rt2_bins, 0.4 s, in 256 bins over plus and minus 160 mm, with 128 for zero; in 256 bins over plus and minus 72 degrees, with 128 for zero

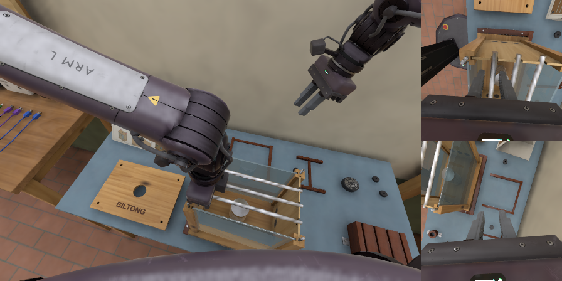R 493 -284 372, 0 35 -94, 100 0 0, 26. L 298 -9 279, -1 0 -100, 94 -35 -1, 26. Base. Head -4 54. Camera 129 -7 744, 58 -4 -81, -7 -100 0

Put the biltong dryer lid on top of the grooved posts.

0 128 128 128 128 128 128 195 131 144 167 128 128 128 195 128 128 128 128 128
